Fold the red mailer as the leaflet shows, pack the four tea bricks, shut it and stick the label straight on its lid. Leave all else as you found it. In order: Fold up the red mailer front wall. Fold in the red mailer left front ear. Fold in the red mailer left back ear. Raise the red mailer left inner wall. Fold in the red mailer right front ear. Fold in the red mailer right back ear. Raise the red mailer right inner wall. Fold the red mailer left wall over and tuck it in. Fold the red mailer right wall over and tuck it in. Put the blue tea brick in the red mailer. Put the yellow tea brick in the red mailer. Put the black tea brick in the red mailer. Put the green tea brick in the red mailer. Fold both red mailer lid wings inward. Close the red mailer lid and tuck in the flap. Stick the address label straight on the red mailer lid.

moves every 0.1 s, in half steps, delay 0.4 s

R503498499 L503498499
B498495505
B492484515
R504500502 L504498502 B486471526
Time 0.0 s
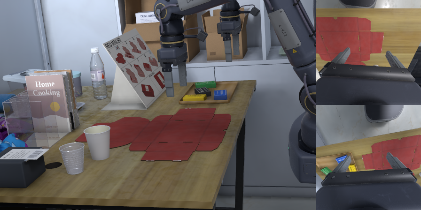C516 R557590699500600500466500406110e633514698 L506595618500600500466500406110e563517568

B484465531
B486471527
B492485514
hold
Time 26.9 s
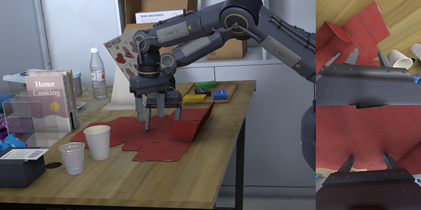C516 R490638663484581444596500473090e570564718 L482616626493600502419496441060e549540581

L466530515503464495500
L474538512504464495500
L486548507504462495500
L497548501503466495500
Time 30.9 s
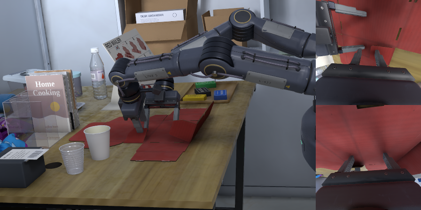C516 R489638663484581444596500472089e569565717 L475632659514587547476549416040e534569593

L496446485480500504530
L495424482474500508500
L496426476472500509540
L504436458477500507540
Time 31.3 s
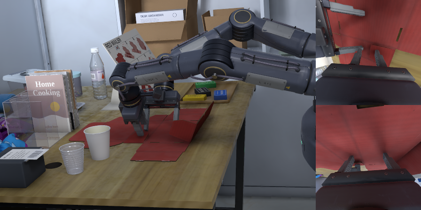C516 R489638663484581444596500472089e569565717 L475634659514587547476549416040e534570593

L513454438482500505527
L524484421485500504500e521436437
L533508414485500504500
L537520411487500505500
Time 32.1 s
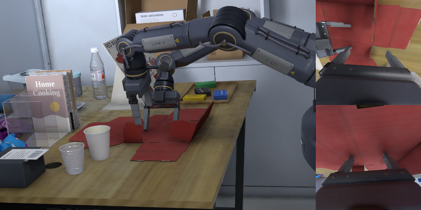C516 R489638663484581444596500472089e569565717 L480617637505598519473520406110e542550588

L504566444488500503500
L499546469493500501500
L498514490
L500500500
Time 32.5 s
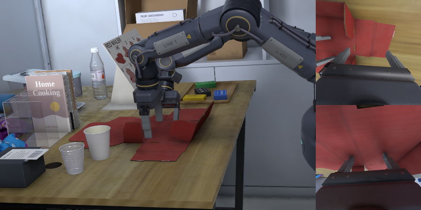C516 R489638663484581444596500472089e569565717 L487624618502600509473509404110e549541576

hold
L500502500
R499526497503500499500 L496520500
R496526498503500503500 L491538500
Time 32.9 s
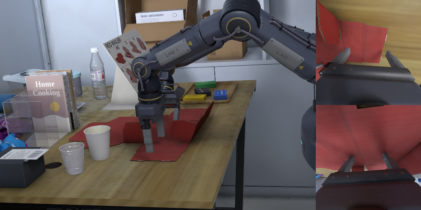C516 R489638663484581444596500472089e569565717 L487632613501600504473504404110e548542575

R496526498503500503500 L493538501498502499500
R496526498 L500526504
L506512516
L509502524
L506494520502500501500
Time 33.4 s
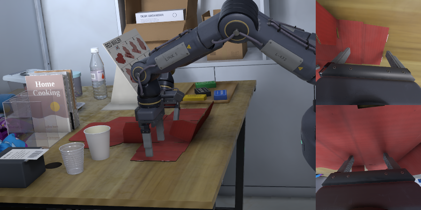C516 R488638663483581444596501472091e569565717 L486636613501600504473504404110e546544576

L506486520
L507482519
L506480520
L507474523507500499500
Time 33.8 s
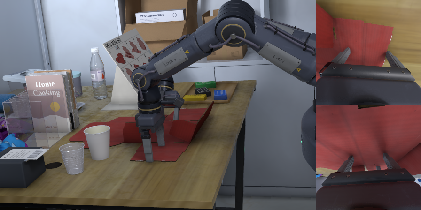C516 R488638663484581444596500472091e569565717 L486640614501600503472503404110e545545578

L509468528512500497500
L510464531518502495500
L512464536522502495500
L514462542526502492500
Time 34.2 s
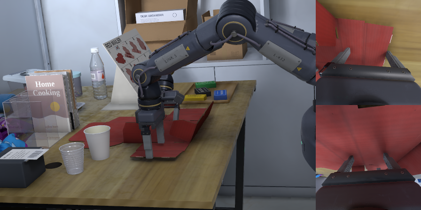C516 R488638664484581444596500473091e569565717 L486637614501600502472502404110e546544578

L514466546528502491500
L515472549528502491500
L516480551526502492500
L516490551523502493500
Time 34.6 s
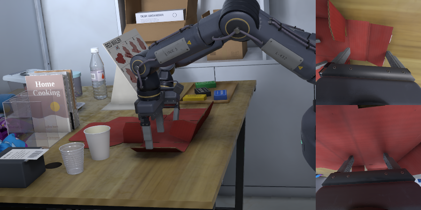C516 R488638664484581444596500473091e569565717 L486629617502600509473509404110e548541575

L515500549520502494500
L513512543518502495500
L512522536e487518494
L508530530508500497500
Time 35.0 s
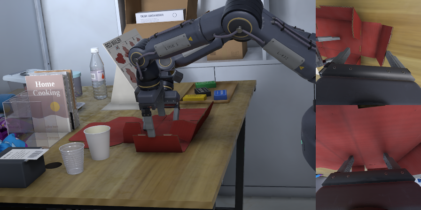C516 R488638664484581444596500473091e569566717 L489621625507597524473524407110e549541573

L507532519505500498500
L501510503499500502500
L496504480487500505500
L491518467479500508500
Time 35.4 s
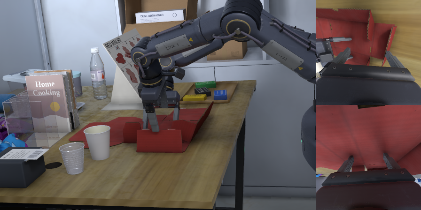C516 R488638664484581443596500473091e569566717 L491619634509594532473533409109e548542574

L489538462474500508500
L494552475472500507500
L498558490474500508500
L501552503481502507500
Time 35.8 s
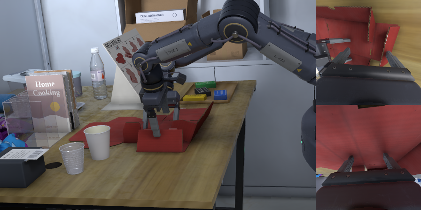C516 R488638664484581444596500473091e569566717 L491624634508596528474529408110e547543575

L504540506488500503500
L504518515
L506504520
L506494520502502501500
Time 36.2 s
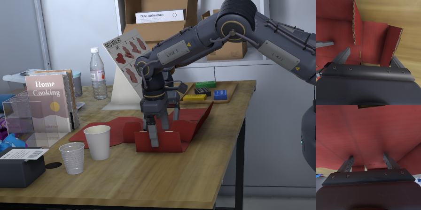C516 R488638664484581444596500473091e569566717 L490634629503600509472510404110e546544581

L506486520
L506478520507502499500
L507472523512502499500
L508464526517502497500
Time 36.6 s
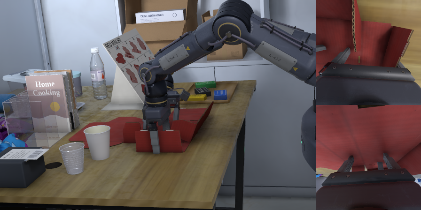C516 R488638664484581444596500473091e569565717 L490640630501600502473503404110e545546586

L508458530522502495500
L509454533526502492500
L510456536528502493500
L512458541528502493500
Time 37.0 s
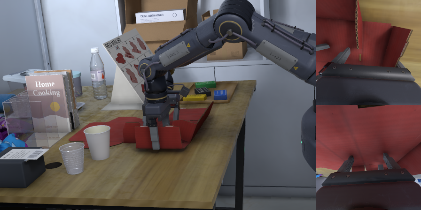C516 R488638664484581444596500473091e569565717 L490636630501600504473504404110e546544585

L510466536523502493500
L502474510512502497500
L493478477502502501500
L489452462494500504500
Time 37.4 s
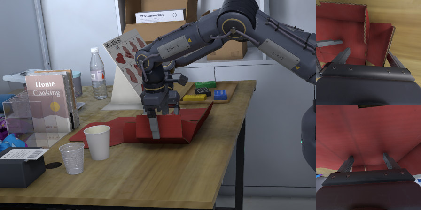C516 R488638664484581444596500473091e569566717 L491626634505598517473518405110e548542580

R500518500505502503464 L492428470494502504480
R506482507 L500438496501514507500
R517440517 L505460518508528510500
R537410526512502503500 L510470531510534511500
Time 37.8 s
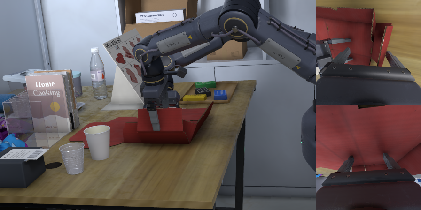C516 R488638664484581444596500473091e569566717 L492620635507597523473524407110e549541578

R557414533522502504500 L510474536512534512500
R578444536528502502500 L505484537512534512500
R594468539529504500500 L501494540512534512500
R599482539529504500500 L499500541512534512500
